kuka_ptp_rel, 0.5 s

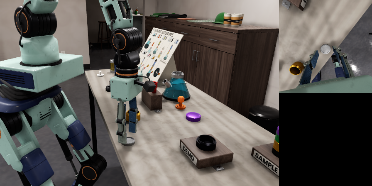R joints 12 34 1 122 -1 23 -9, 423 -82 819, 0 0 -100, -2 -100 0, 60. Torso joints 355. Base. Camera 702 -670 1192, -35 87 -35, 92 38 1

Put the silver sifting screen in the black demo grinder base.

PTP_REL {A1 -0.07, A2 1.88, A3 -0.07, A4 -0.19, A5 -0.04, A6 -1.69, A7 0.06}
